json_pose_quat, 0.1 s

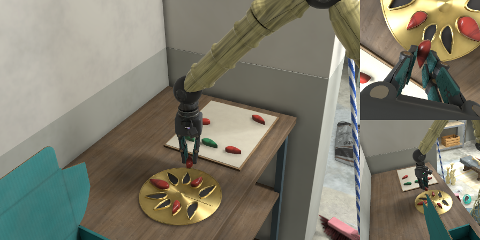R 708 -352 69, 1 6 -100, 100 -9 0, 21. Camera 640 731 896, 7 -84 -54, -100 -5 -6
{"arm": {"position": [0.708, -0.352, 0.069], "rotation": [0.020, -0.737, -0.675, -0.024], "gripper": 0.021}}

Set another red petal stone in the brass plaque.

{"arm": {"position": [0.713, -0.328, 0.058], "rotation": [0.026, -0.764, -0.644, -0.031], "gripper": 0.011}}
